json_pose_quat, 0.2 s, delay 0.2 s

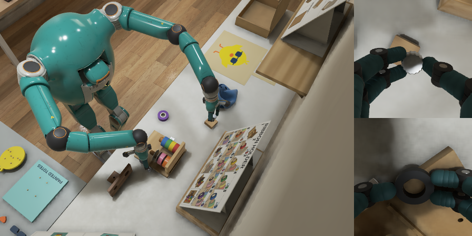R 539 -132 17, 1 -1 -100, -88 48 -1, 33, tips 0 -26 129, 12 25 130, -12 25 130. L 679 233 111, 19 8 -98, 33 -94 -1, 15, tips 0 18 145, 12 -15 145, -12 -14 145. Base. Camera 973 -454 1298, -31 41 -86, 78 63 2
{"right": {"position": [0.539, -0.132, 0.017], "rotation": [0.001, -0.510, 0.860, -0.004], "gripper": 0.033, "thumb": [0.000, -0.026, 0.129], "index": [0.012, 0.025, 0.130], "middle": [-0.012, 0.025, 0.130]}, "left": {"position": [0.679, 0.233, 0.111], "rotation": [0.023, -0.980, -0.168, -0.101], "gripper": 0.015, "thumb": [0.000, 0.018, 0.145], "index": [0.012, -0.015, 0.145], "middle": [-0.012, -0.014, 0.145]}, "base": [0.000, 0.000, 0.000]}

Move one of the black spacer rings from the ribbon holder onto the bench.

{"right": {"position": [0.539, -0.132, 0.020], "rotation": [0.001, -0.510, 0.860, -0.005], "gripper": 0.017, "thumb": [0.000, -0.018, 0.127], "index": [0.012, 0.019, 0.129], "middle": [-0.012, 0.019, 0.129]}, "left": {"position": [0.679, 0.233, 0.112], "gripper": 0.001, "thumb": [0.000, 0.005, 0.139], "index": [0.012, -0.005, 0.141], "middle": [-0.012, -0.005, 0.142]}}
